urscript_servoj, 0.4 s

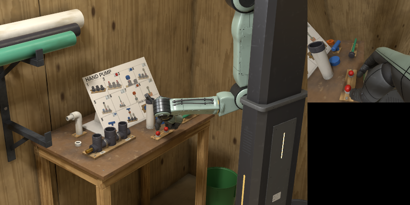R joints -63 -11 102 -47 -109 154, 371 151 856, 57 1 -82, 3 -100 0, 20, tips 19 29 149, 20 83 150, 8 52 90, -13 49 80. Torso joints 756. Base. Camera -1163 1301 1801, 75 -53 -40, -58 -81 0
servoj([-1.0915, -0.1837, 1.7744, -0.8201, -1.8946, 2.6959])
rq_move(210)
set_thumb([0.019, 0.029, 0.149])
set_index([0.020, 0.083, 0.150])
set_middle([0.008, 0.052, 0.090])
set_ring([-0.013, 0.049, 0.080])
set_torso([0.756])
set_base([0.000, 0.000, 0.0000])

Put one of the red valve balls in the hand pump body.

servoj([-1.0725, -0.1760, 1.7426, -0.8171, -1.8639, 2.6982])
set_thumb([0.019, 0.028, 0.149])
set_index([0.020, 0.084, 0.150])
set_base([0.000, 0.000, 0.0001])
